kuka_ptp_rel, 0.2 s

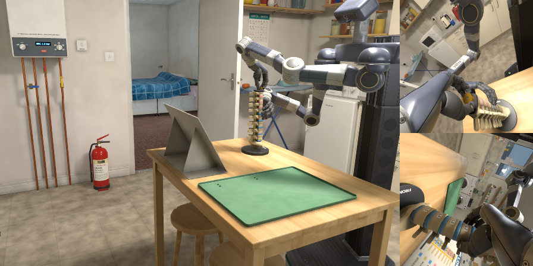R joints 86 30 -65 99 102 -97 -147, 419 -205 935, 73 57 -38, -62 78 0, 41, tips 15 18 124, 21 74 126, 4 75 125, -13 73 122, -28 72 109. L joints -30 96 -52 21 95 -109 -84, 427 -200 1092, -1 -1 -100, 81 58 -1, 18, tips 19 -31 123, 23 -64 125, 5 -63 124, -10 -43 56, -21 -41 51. Torso joints 552. Base. Camera 822 1497 1275, -5 -97 -25, -100 5 1

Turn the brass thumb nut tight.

R: PTP_REL {A1 -0.04, A2 0.02, A3 0.01, A4 -0.05, A5 0.01, A6 0.01, A7 -0.02}
R: GRIP(26.5)
R: SET_index({index_x -0.9, index_y -1.1, index_z -0.5})
R: SET_ring({ring_x 1.0, ring_y 0.1, ring_z -0.3})
R: SET_little({little_x 1.1, little_y -0.8, little_z 0.1})
L: PTP_REL {A1 -0.04, A2 0.02, A3 0.01, A4 -0.12, A5 -0.04, A6 -0.01, A7 -0.07}
L: GRIP(4.6)
L: SET_thumb({thumb_x 7.1, thumb_y 24.1, thumb_z 9.0})
L: SET_index({index_x 1.9, index_y -14.5, index_z 3.9})
L: SET_middle({middle_x -0.4, middle_y -10.5, middle_z 4.1})
